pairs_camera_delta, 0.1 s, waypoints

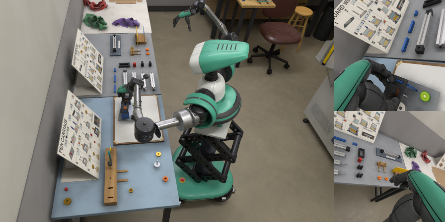R 106 -578 1852, -6 68 73, -92 -32 22, 96, tips 15 -12 123, 21 106 124, 4 106 125, -13 107 122, -28 104 102. L -253 -82 1675, -7 67 74, 79 48 -37, 31, tips 14 -25 124, 24 -70 125, 6 -70 125, -10 -41 61, -22 -39 55. Base. Camera 1286, 6 -68 -73

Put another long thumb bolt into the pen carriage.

R: position x=-1 y=+0 z=+0 rotation rx=+0.4 ry=+0.0 rz=+0.1 | L: position x=+0 y=-8 z=-10 grip=+1 thumb thumb_x=+0 thumb_y=+0 thumb_z=+0 index index_x=+0 index_y=+0 index_z=+0 middle middle_x=+0 middle_y=+0 middle_z=+0 ring ring_x=+0 ring_y=+0 ring_z=+5 little little_x=+1 little_y=+1 little_z=+3 | base forward=+0 left=+0 turn_left=+0.0
